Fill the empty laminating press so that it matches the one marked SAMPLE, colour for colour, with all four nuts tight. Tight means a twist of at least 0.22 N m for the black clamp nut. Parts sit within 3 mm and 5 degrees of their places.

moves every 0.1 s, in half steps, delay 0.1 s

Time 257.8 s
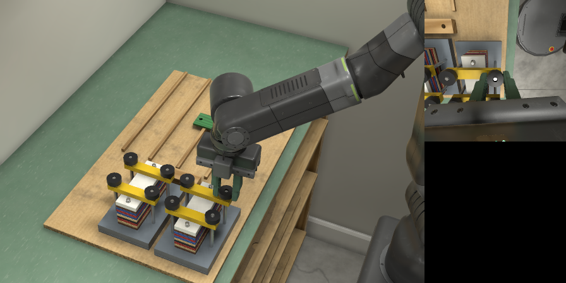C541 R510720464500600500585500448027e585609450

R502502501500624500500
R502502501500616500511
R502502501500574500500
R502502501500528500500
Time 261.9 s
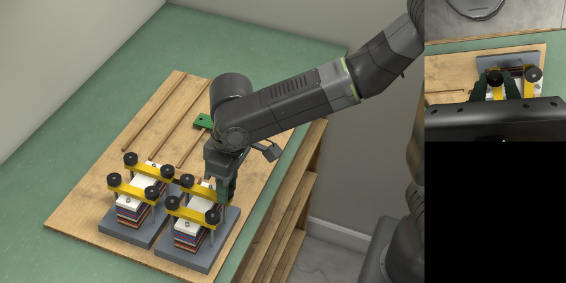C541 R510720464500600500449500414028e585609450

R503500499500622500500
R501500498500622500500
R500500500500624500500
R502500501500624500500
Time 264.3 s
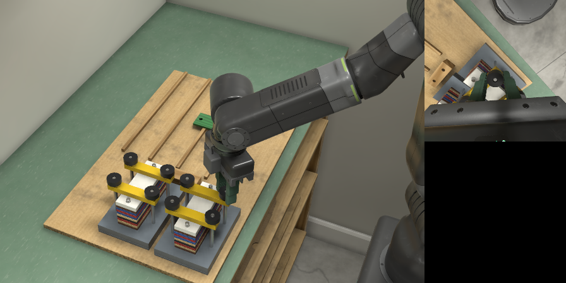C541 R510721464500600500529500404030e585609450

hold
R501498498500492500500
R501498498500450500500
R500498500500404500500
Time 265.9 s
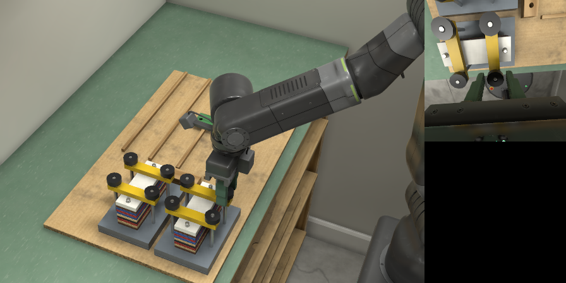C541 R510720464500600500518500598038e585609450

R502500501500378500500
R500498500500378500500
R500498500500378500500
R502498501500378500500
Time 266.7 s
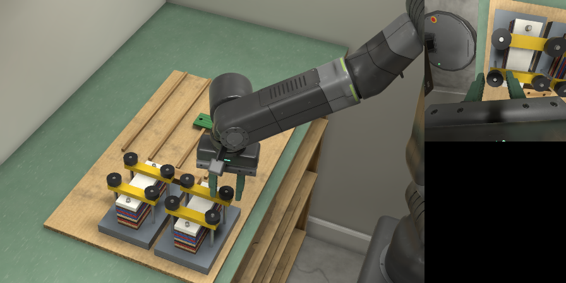C541 R510721464500600500400500496038e585609450

R502498501500376500500
R500498500500378500500
R500498500500378500500
R502500501500386500479
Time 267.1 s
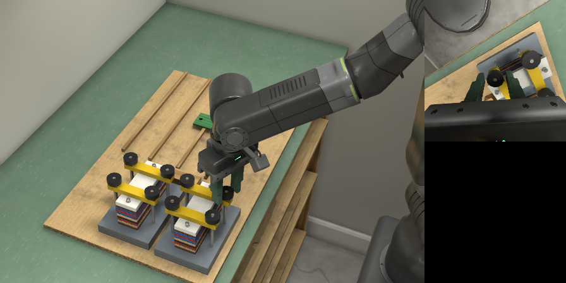C541 R510721464500600500441500419038e585609450

R502500501499428502500
R502500501499472502500
hold
hold
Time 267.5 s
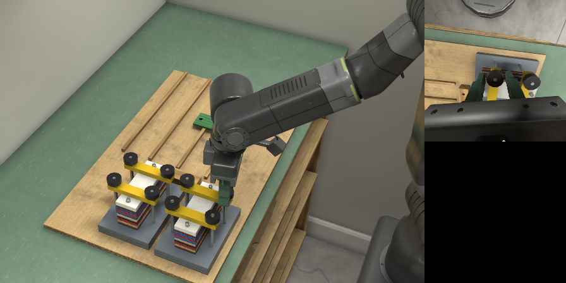C541 R510721464500600500481500402029e585609450

hold
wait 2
R502498501500550500500
R502498501500600500500
R502498501500622500500
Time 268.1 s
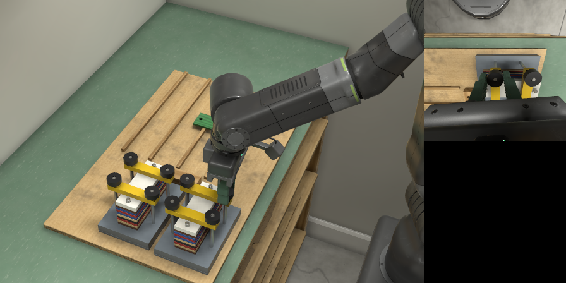C541 R510721464500600500449500414029e585609450

R502498501500622500500
R503498499500622500500
R503498499500622500500
R502498501500624500500
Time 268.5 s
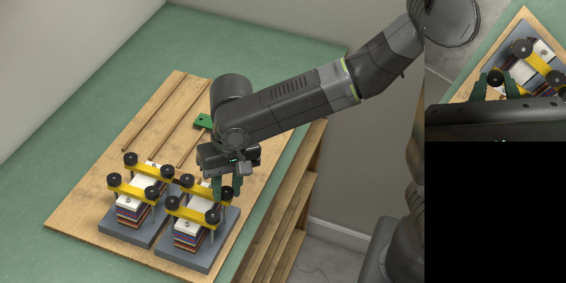C541 R510721464500600500401500487029e585609450

R502498501500624500500
R500498500500622500500
R500498500500622500500
R500498500500622500500
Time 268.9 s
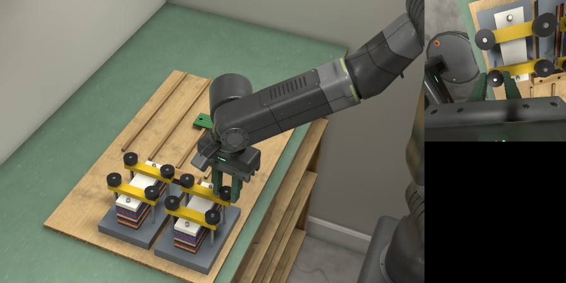C541 R510721464500600500421500561029e585609450

R500498500500622500500
R500498500500622500500
R502498501500624500500
R502498501500624500500
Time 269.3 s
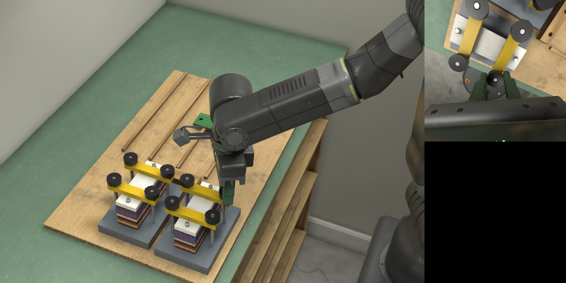C541 R510721464500600500510500600029e585609450

R502498501500622500500
R500498500500622500500
R500498500500622500500
R502498501500622500500
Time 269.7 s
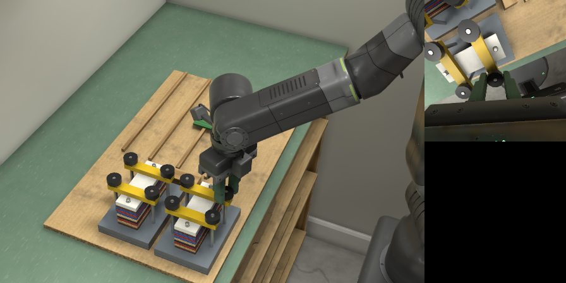C541 R510721464500600500577500563029e585609450

R502498501500624500500
R502498501500624500500
R502498501500622500500
R502498501500622500500
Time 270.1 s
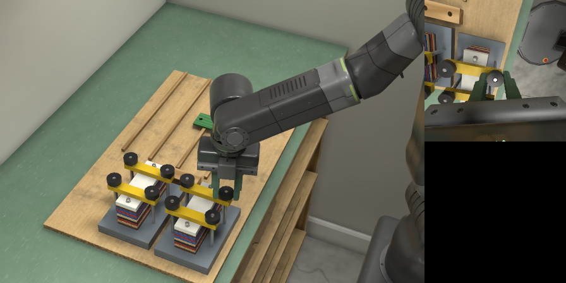C541 R510721464500600500595500468029e585609450

R502498501500622500500
R502498501500622500500
R502498501500614500510
R502498501500574500500
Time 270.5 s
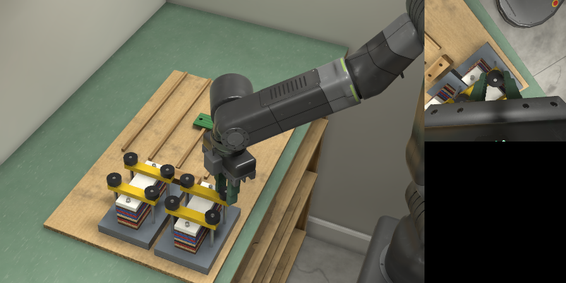C541 R510721464500600500536500407029e585609450

hold
hold
R502498501500500500500
hold
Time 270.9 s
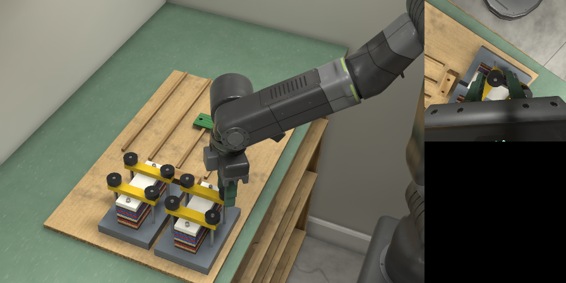C541 R510721464500600500524500403039e585609450

R501500498500492500500
R501500498500450500500
R502500501500404500500
R502500501500382500500
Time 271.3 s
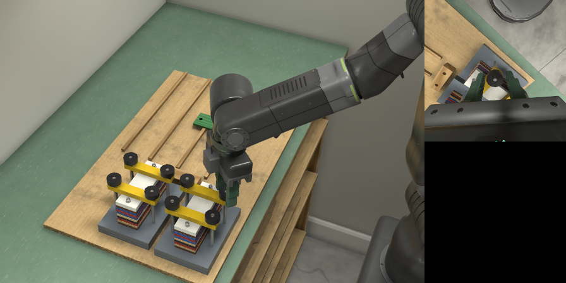C541 R510721464500600500547500412039e585609450

R502498501500378500500
R502498501500378500500
R502498501500378500500
R501500498500378500500
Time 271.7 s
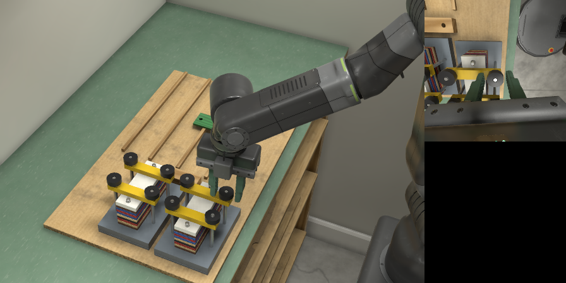C541 R510721464500600500600500492039e585609450

R501500498500378500500
R502500501500378500500
R502498501500376500500
R502498501500376500500
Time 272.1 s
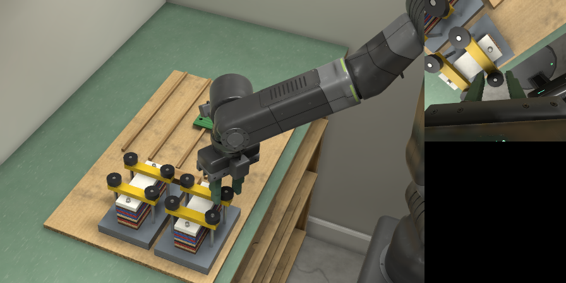C541 R510721464500600500568500573039e585609450

R502498501500378500500
R502500501500378500500
R500500500500378500500
R500500500500378500500
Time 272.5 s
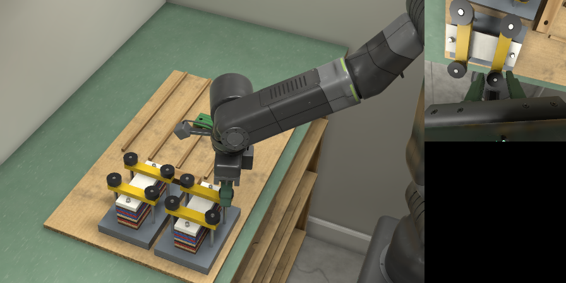C541 R510721464500600500485500599039e585609450

R502498501500378500500
R502498501500378500500
R503498499500378500500
R503500499500378500500
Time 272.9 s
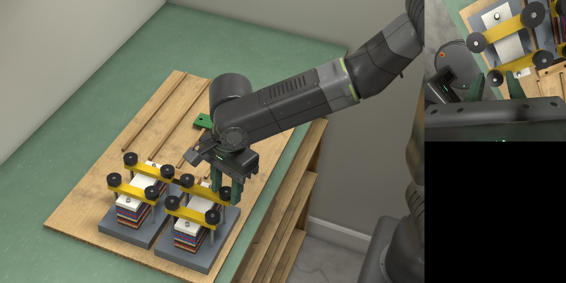C541 R510721464500600500413500550039e584609450

R502500501500378500500
R502500501500376500500
R502498501499376502500
R502498501499378502500
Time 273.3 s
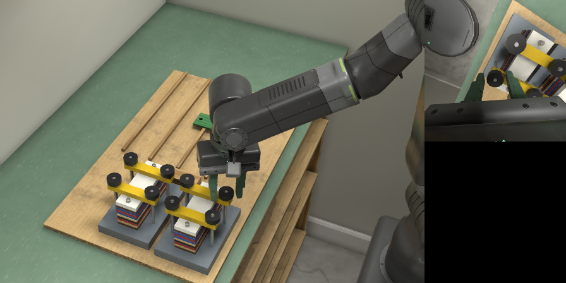C541 R510721464500600500407500462039e585609450

R500498500500378500500
R500500500500378500500
R500500500500386500478
R502500501500428500500
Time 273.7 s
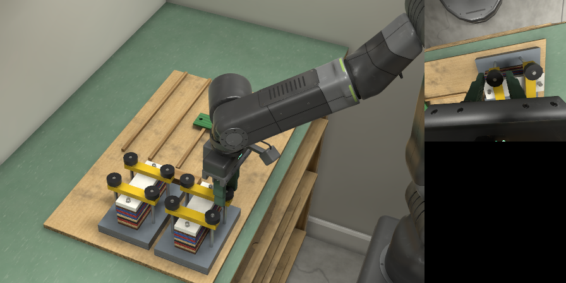C541 R510721464500600500460500408039e584609450

R503498499500472500500
hold
hold
hold
R503498499499550502500
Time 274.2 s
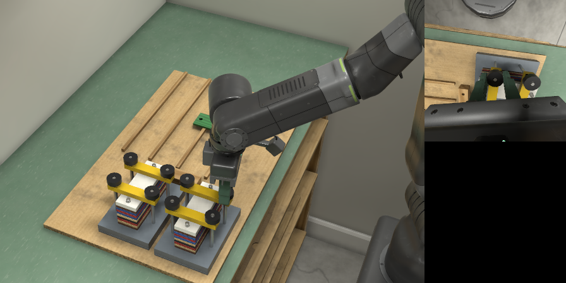C541 R510721464500600500481500402027e584609450

R503498499499600502500
R503498499500622500500
R503498499500624500500
R503498499500626500500
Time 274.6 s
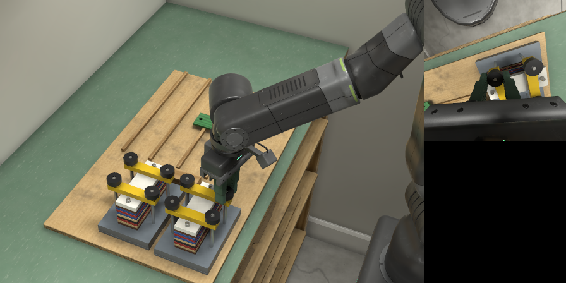C541 R510721464500600500424500435027e585609450

R503500499500626500500
R501500498500624500500
R501498498500624500500
R501498498500624500500
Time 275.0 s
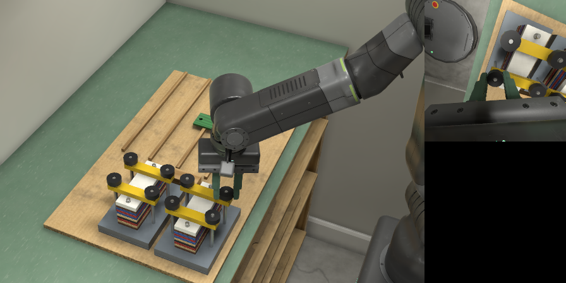C541 R510721464500600500402500520027e585609450

R501498498500624500500
R501498498500624500500
R501498498500622500500
R500498500500622500500
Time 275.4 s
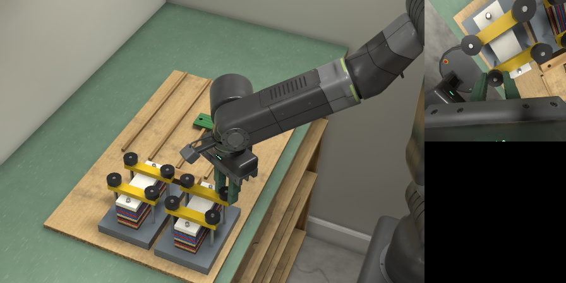C541 R510721464500600500455500589027e585609450

R500498500500624500500
R500498500500624500500
R500498500500622500500
R500498500500622500500
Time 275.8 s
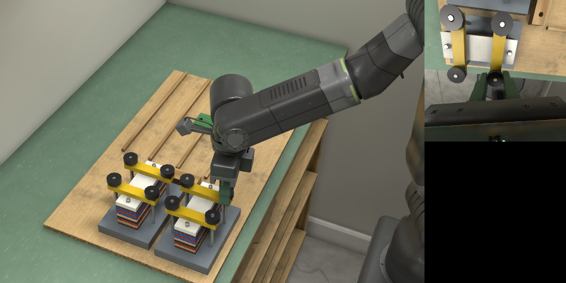C541 R510721464500600500542500591027e585609450

R500498500500622500500
R500498500500622500500
R500498500500622500500
R502498501500624500500
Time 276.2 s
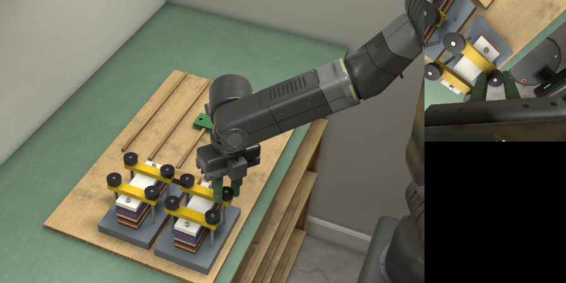C541 R510721464500600500594500534027e584609450

R502498501500624500500
R502500501500622500500
R502500501502622501500
R502500501502622501500
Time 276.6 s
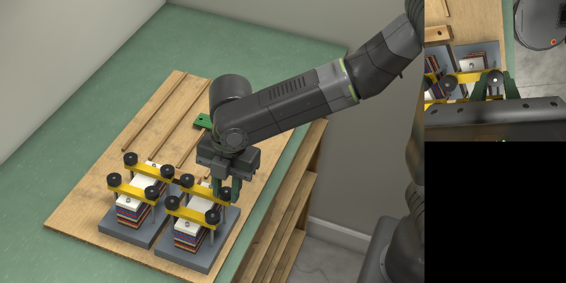C541 R510721464500600500585500448027e584609450

R502500501500614500511
R502498501500574500500
hold
hold
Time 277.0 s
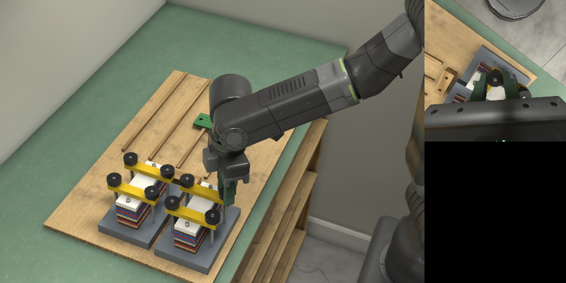C541 R510721464500600500526500403027e584609450

hold
hold
R502500501500492500500
R502500501500454500500
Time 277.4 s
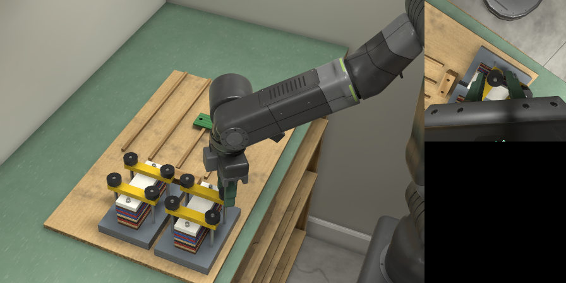C541 R510721464500600500526500404038e584609450

R503500499500412500500
R503500499500390500500
R502498501500386500500
R500498500500386500500
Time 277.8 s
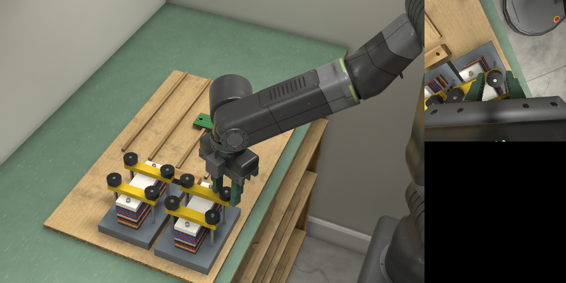C541 R510721464500600500584500445038e584609450

R500498500500386500500
R502500501500386500500
R502500501500386500500
R502500501500386500500
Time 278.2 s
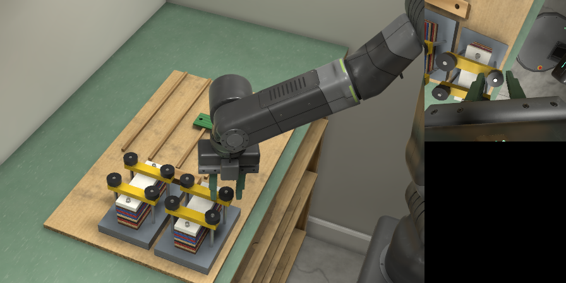C541 R510721464500600500597500526038e584609450

R500498500500386500500
R502498501500386500500
R503498499498386499500
R503500499498386499500
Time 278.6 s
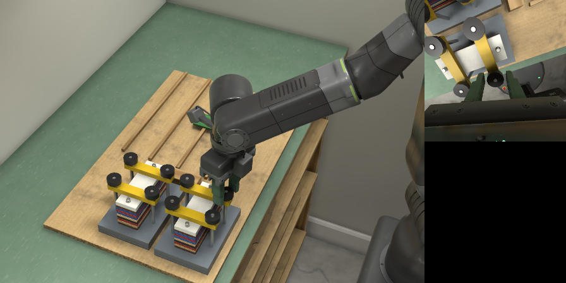C541 R510721464500600500545500589038e585609450

R500500500500386500500
R502500501500386500500
R502500501500386500500
R502498501500386500500
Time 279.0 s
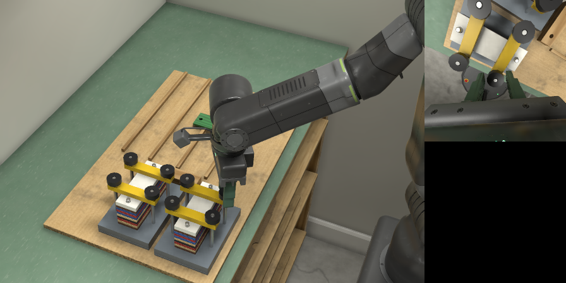C541 R510721464500600500464500593038e584609450

R502498501500386500500
R500498500500386500500
R500500500500386500500
R503500499500386500500
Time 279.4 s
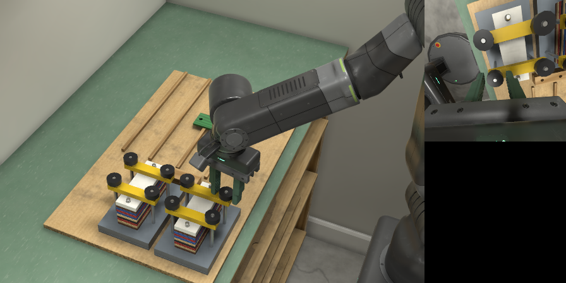C541 R510721464500600500407500536038e584609450

R503500499499394502479
R502498501499432502500
R502498501500474500500
hold
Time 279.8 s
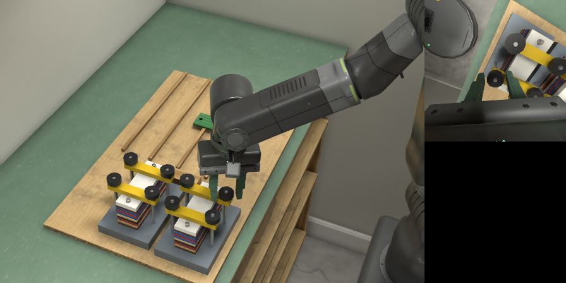C541 R510721464500600500401500485030e585609450

hold
hold
R502500501500508500500
R502500501500550500500
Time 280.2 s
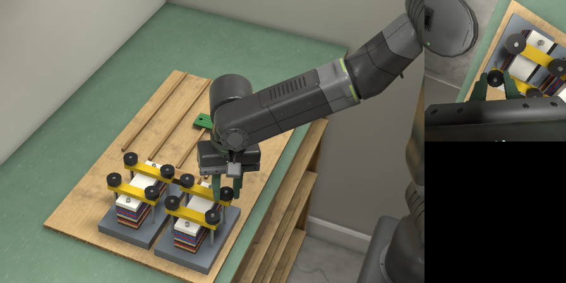C541 R510721464500600500401500487027e585609450

R502500501500596500500
R502500501500618500500
R502500501500622500500
R502500501500622500500
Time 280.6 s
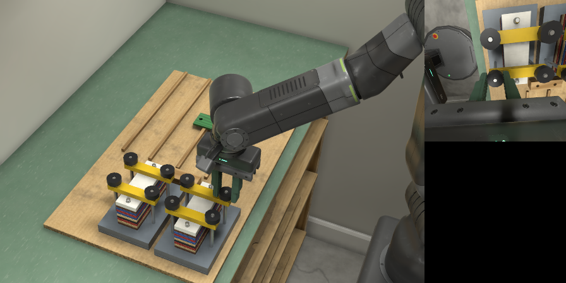C541 R510721464500600500421500561027e584609450

R502500501500622500500
R502500501500622500500
R502500501500622500500
R502500501500622500500
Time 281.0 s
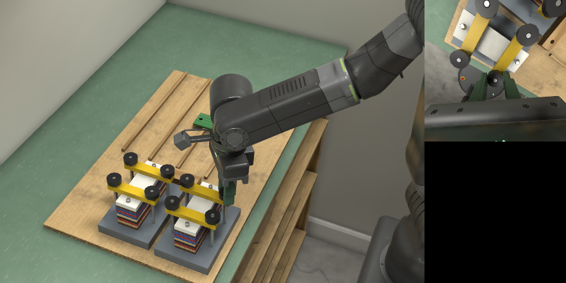C541 R510721464500600500498500600027e585609451

R502500501501622498500
R502500501501622498500
R502500501500622500500
R502500501500622500500
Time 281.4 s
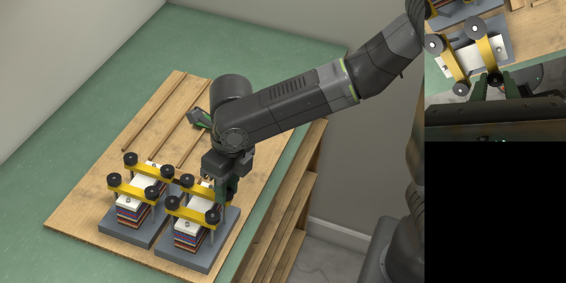C541 R510721464500600500569500573027e584609450

R502500501500614500500
R502500501500574500500
R502500501501530498500
hold
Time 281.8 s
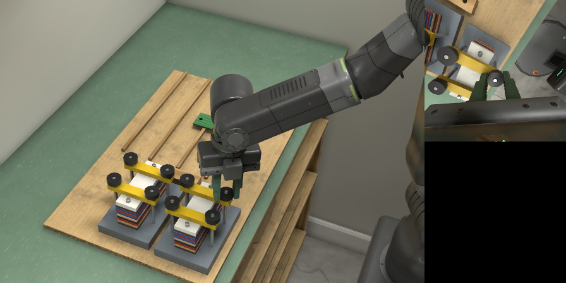C541 R510721464500600500599500516027e585609450

hold
R502500501500528500500
R502500501500554500500
R502500501500564500500
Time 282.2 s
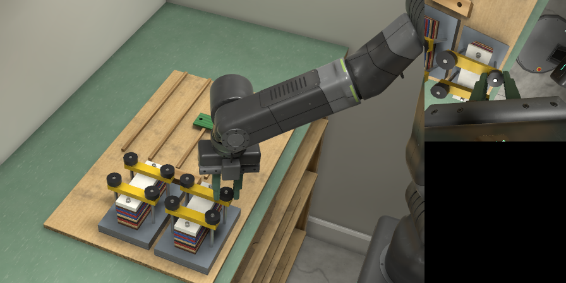C541 R510721464500600500600500498027e585609450

R502500501500562500500
R500500500500542500500
hold
hold
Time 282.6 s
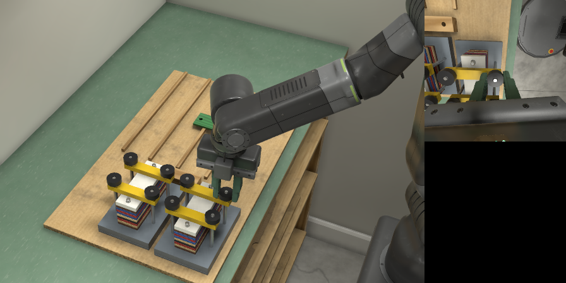C541 R510721464500600500596500471027e585609450

hold
R502500501500504500511
hold
hold
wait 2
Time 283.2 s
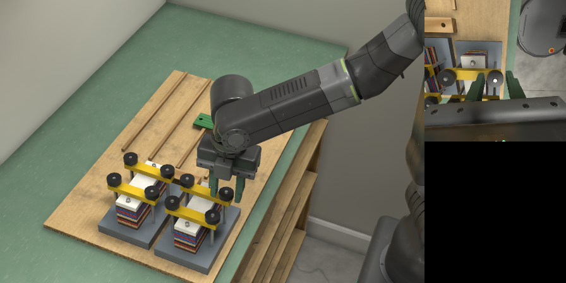C541 R510721464500600500595500470038e585609450

hold
R501488498
R501470498
R499452502500484500500
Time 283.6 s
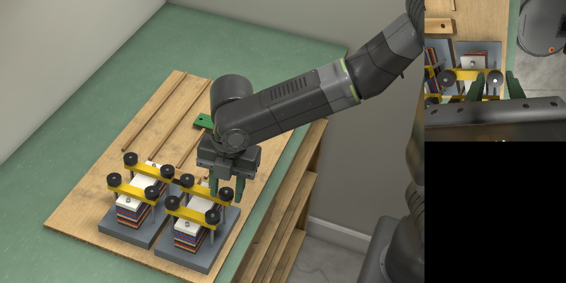C541 R510721464500600500595500469038e585609450

R495444504500456500500
R490452506500428500500
R487472507501406498500
R484490507501394498500
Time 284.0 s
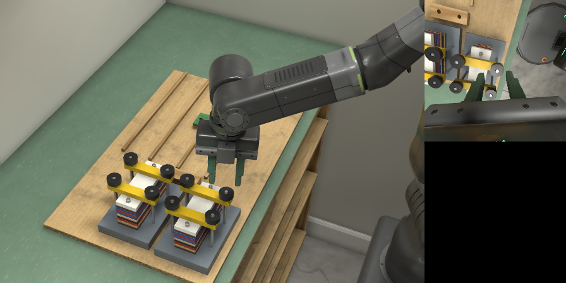C541 R508710465499600500600501507038e589608451

R482498508500392500500
R484498509500390500500
R484496507500390500500
R484496507500390500500
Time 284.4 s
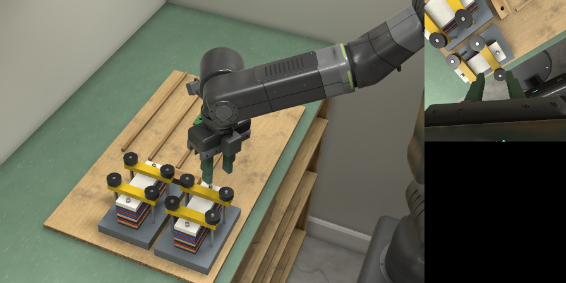C541 R505709467500600500564500577038e586609451

R484498507500390500500
R484498507500390500500
R484496507500392500500
R484496507500392500500
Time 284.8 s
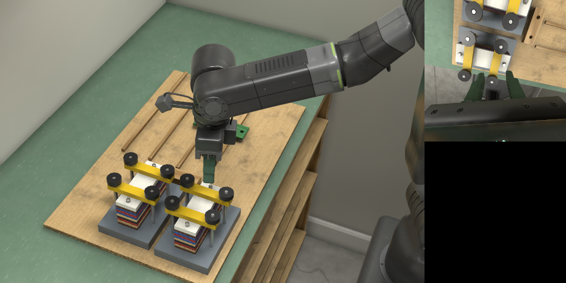C541 R501708468500600500499500600038e583609451

R484498507500390500500
R484498507500390500500
R484496507500390500500
R484496507500390500500
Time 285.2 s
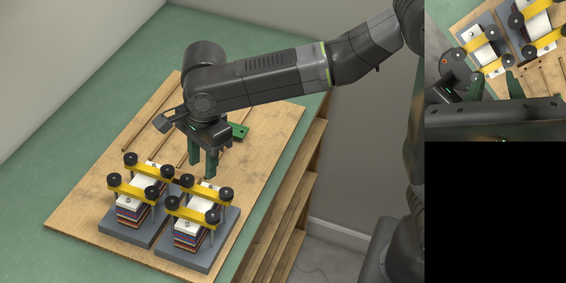C541 R498708469500600500428500569038e580610452

R484498507500390500500
R484496507499392502500
R486496508499392502500
R486502508501396503500
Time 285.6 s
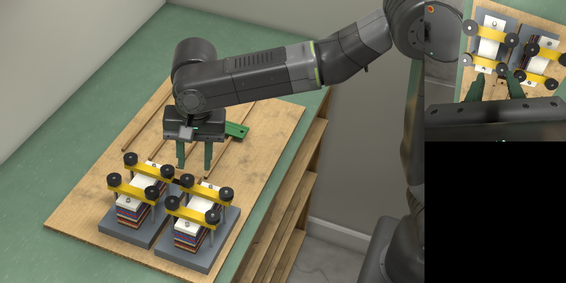C541 R494707471500600500401500486038e576612453

R486514508502404501500
R491530504500430500500
R496546503500466500500
R502550501
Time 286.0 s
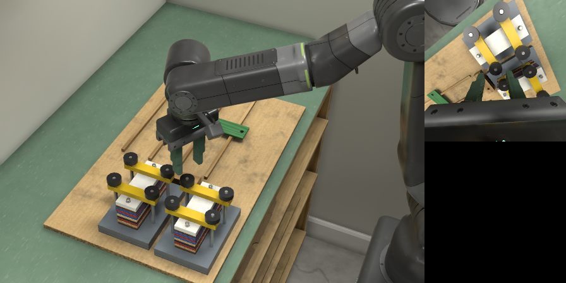C541 R491712472500600500426500432038e571613453

R503546499
R503532499
R502516501
R502504501500500500479
